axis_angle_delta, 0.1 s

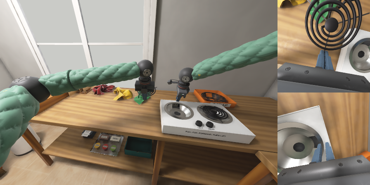R 630 -471 107, 27 -13 -95, 83 -48 30, 13. L 640 -214 154, 23 -11 -97, -42 -91 0, 2. Base. Camera 149 -29 463, 85 -25 -46, -28 -96 0

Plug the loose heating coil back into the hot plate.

right position: -0.3 -1.4 0.7; rotation: 0.68 -0.02 -0.73 7.7; gripper: 0.0
left position: -4.2 -3.5 -0.3; rotation: 0.37 0.93 0.00 2.8; gripper: 0.0
